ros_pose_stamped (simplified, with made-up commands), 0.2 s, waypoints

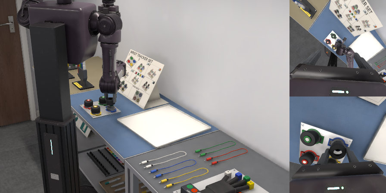R 361 -78 76, 0 0 -100, -27 -96 0, 53. L 439 -49 501, 0 0 -100, 0 -100 0, 110. Base. Camera -1547 -992 971, 87 32 -38, 34 -94 0
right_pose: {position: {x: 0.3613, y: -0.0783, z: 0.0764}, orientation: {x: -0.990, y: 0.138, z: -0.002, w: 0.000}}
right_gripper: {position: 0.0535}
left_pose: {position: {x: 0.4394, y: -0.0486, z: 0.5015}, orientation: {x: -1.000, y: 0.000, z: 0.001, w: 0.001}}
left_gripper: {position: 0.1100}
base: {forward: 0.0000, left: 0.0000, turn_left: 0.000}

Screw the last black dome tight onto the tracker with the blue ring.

right_pose: {position: {x: 0.3614, y: -0.0789, z: 0.0588}, orientation: {x: -0.991, y: 0.137, z: -0.002, w: 0.001}}
right_gripper: {position: 0.0435}
left_pose: {position: {x: 0.4397, y: -0.0491, z: 0.5013}, orientation: {x: -1.000, y: 0.000, z: 0.001, w: 0.000}}
base: {forward: 0.0001, left: 0.0001, turn_left: 0.000}
